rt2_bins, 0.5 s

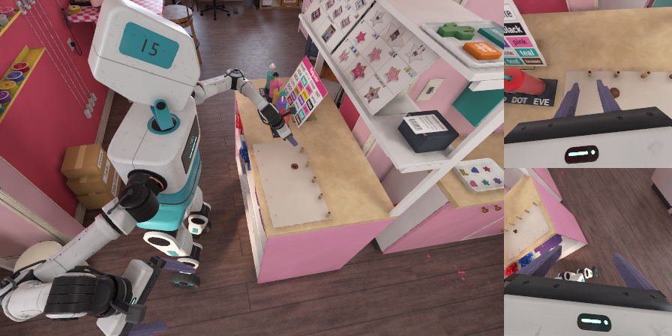R 211 -466 1191, 42 19 -89, -33 -88 -34, 128. L 539 308 980, 52 25 -82, 43 -90 0, 44. Base. Camera 378 -573 1878, -2 61 -80, 100 9 4

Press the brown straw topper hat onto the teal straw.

0 128 128 128 128 128 128 0 152 71 94 127 128 127 167 128 128 128
